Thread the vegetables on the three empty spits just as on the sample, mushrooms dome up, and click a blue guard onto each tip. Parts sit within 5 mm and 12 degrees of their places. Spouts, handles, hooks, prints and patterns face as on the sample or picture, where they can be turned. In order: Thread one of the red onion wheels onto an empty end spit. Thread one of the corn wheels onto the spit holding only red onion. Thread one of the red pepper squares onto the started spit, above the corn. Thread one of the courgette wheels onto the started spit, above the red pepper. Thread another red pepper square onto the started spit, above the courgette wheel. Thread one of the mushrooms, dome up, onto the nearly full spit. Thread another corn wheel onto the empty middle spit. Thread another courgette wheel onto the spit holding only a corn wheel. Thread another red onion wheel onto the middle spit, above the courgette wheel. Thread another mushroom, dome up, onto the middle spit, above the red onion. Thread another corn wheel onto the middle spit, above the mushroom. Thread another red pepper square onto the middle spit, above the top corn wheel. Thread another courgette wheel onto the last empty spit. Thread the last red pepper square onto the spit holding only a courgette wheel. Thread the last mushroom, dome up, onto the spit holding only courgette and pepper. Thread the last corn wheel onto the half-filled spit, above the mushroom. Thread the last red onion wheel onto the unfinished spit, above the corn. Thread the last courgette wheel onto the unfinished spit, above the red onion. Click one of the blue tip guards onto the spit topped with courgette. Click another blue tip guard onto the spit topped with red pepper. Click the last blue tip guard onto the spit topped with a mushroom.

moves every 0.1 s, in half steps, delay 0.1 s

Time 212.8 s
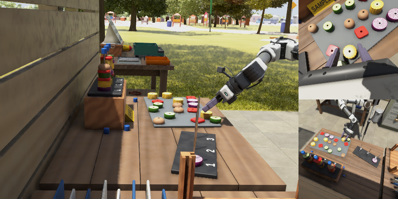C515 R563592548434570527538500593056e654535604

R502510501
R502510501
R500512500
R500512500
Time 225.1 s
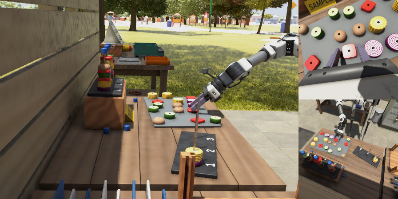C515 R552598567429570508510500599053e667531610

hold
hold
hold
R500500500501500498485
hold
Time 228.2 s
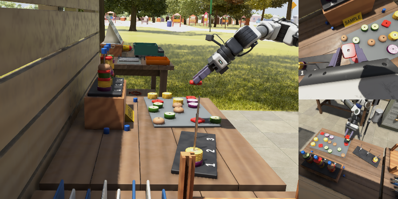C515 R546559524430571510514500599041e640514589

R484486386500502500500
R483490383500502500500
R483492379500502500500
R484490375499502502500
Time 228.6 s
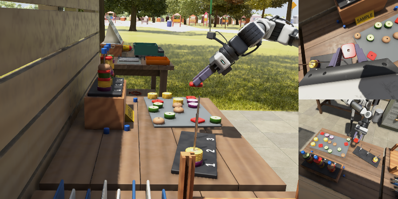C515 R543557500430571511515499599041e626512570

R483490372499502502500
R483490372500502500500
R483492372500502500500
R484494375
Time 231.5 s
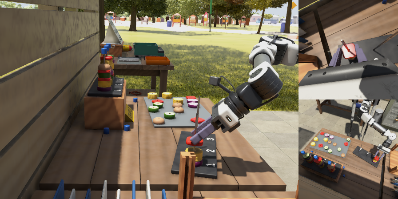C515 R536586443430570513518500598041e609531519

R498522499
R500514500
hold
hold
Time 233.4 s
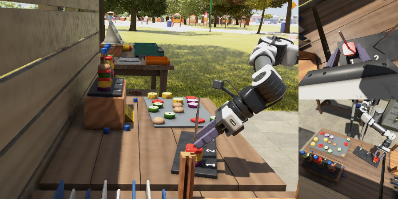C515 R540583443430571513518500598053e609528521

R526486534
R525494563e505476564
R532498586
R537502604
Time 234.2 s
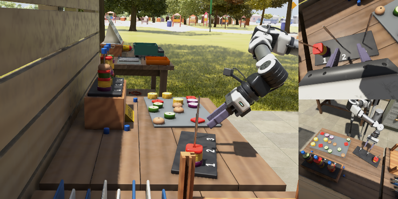C515 R554582480430571513518500598053e617520558

R533510620
R534512618
R534512618e572488596
R534514618e580486592
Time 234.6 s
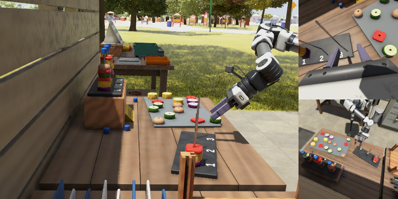C515 R561584505430571513518500598053e631518581

R533518616
R530520603
R526522585
R518524564
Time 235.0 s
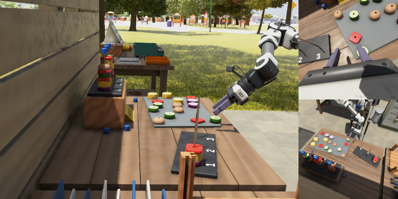C515 R568588527430571513518500598053e648518597

R512524545
R507520523
R504514511
R501508503
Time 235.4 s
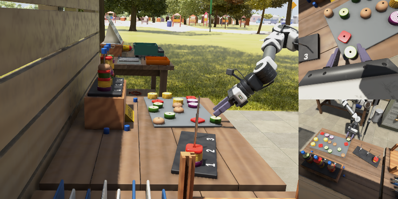C515 R569592534430571513518500598053e653521601

hold
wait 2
R500502500
R501506503e500498500
R503510504e500498500
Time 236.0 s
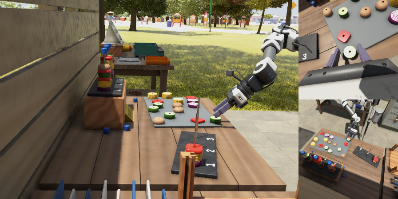C515 R569593534430571513518500598053e653521601

R501512503
R502512501
R500512500
R500512500
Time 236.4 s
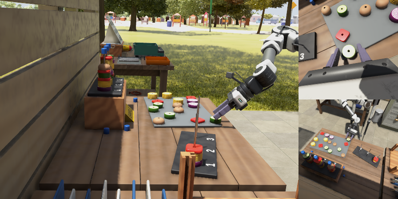C515 R570595534430571513518500598053e652522601

R500510500
R500510500
R500512500
R500510500
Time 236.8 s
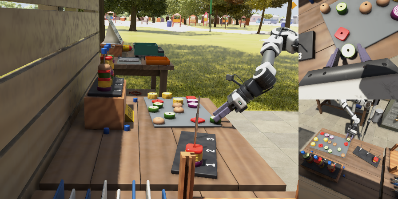C515 R570598534430571513518500598053e652524601

hold
hold
R500500500500500500484
hold
hold
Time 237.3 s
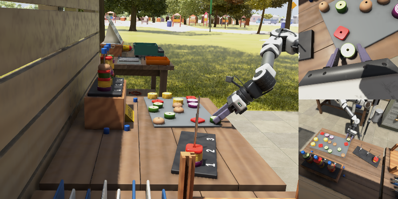C515 R570599534431571513518500598053e651525601

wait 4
R500500500500500500497
hold
hold
R500490500
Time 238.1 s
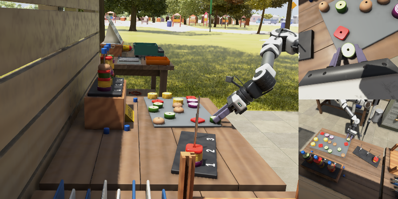C515 R570599534431571513518500598040e651525601

R501478498
R500466496
R497460492
R493456481e492468485
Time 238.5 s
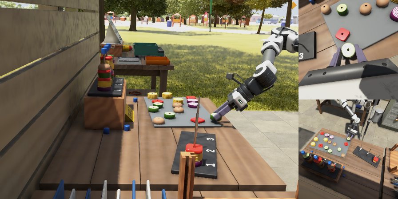C515 R570593534431571513518500598040e652521601

R490458464e478468476
R486458447
R482458431
R478454416
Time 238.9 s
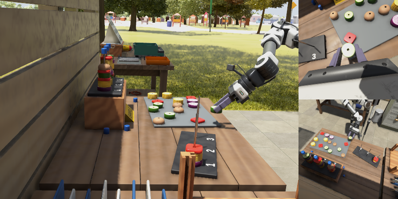C515 R567584525431571513518500598040e645515594

R475454404
R471454393e426504427
R469454388e425516420
R468456385
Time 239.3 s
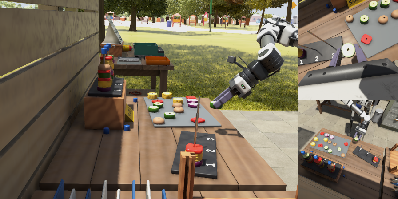C515 R562574504431571513518500598040e630515578

R469456383
R469458383
R469460383
R467460384
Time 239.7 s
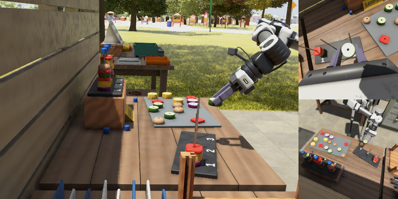C515 R555565479431571513518500598040e618514555

R467462384
R465462388
R463464396
R463470416
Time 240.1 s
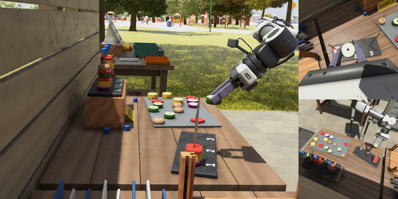C515 R548557454431571513518500598040e613513531

R464478436
R463488467
R463498489
R466514502
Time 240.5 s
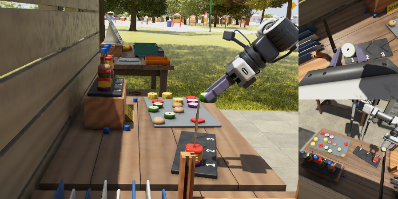C515 R541553443431571513518499598040e613515520

R474526503
R485526504
R495518502
R499512502
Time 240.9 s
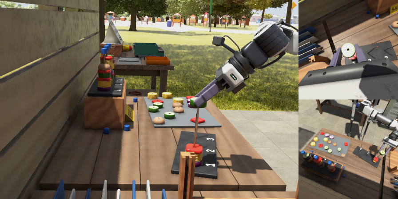C515 R536558443431571513518500598040e612517519

R500510500
hold
hold
hold
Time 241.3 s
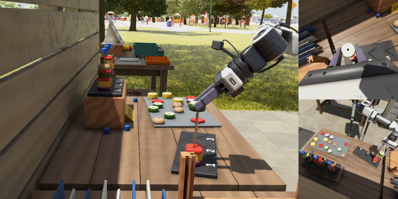C515 R536559443431571513518500598040e612518520

R499502502
R499506502
R499512502
R500518500
R500528500
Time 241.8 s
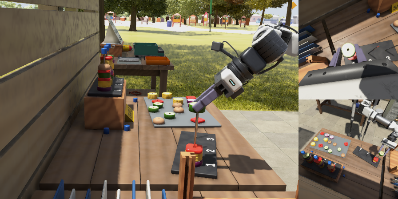C515 R536561444431571513518500598040e611519520

R501540498
R500562500
R500584500
R500594500
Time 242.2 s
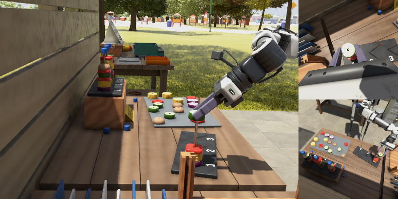C515 R536570443430570513518500598040e610524520

R500590500
R500574500
R500552500
R500530500
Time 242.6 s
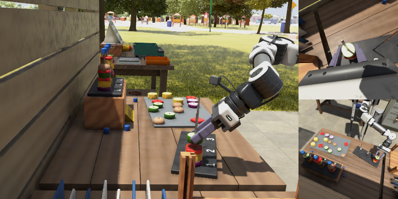C515 R536585443430570513518500598040e609531520

hold
hold
R500506500501500498514
R500502500
hold
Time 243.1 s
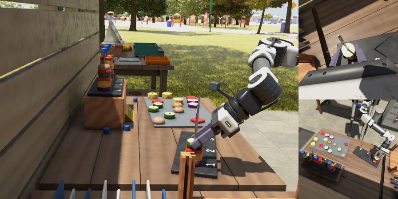C515 R536586443430570513518500598041e609531519

hold
R500498500
hold
hold
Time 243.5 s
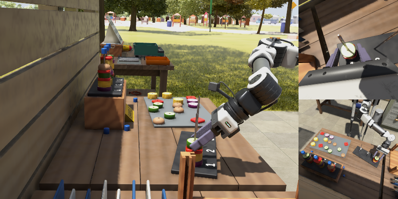C515 R536586443431571513518499598054e609531519

R510496498
R521492497
R537488496
R550484497
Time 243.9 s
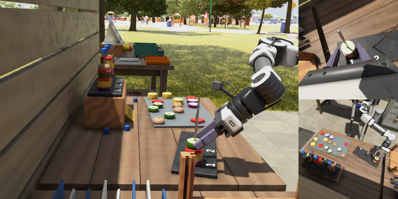C515 R540585443431571513518499598054e609530521

R553486510500502500500
R549490528500506500500
R542494547500510500500
R537496562500512500500
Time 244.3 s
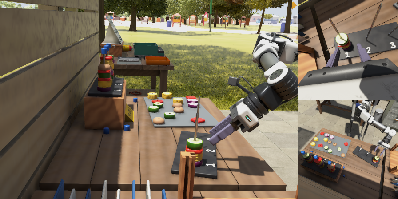C515 R551582448431570516522500598054e610526527

R531500579501516498500
R527502593501522498500
R523504611501528498500
R519506622500532500500e516488574
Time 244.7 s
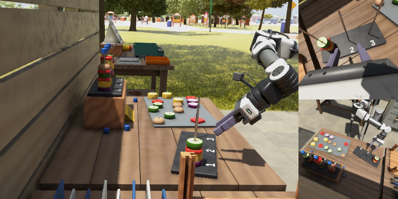C515 R557583467434571526536500593054e611524541

R516506629500534500500
R511506630501536498500
R505506624501534498500
R499508619500532500500
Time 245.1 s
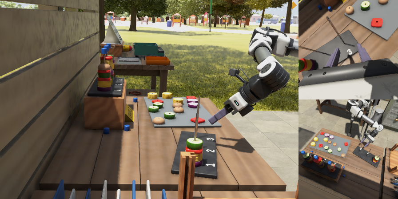C515 R559584495443571541558500582054e616523557

R494506615500530500500
R488506609501528498500
R482506602500526500500
R479510594500522500500
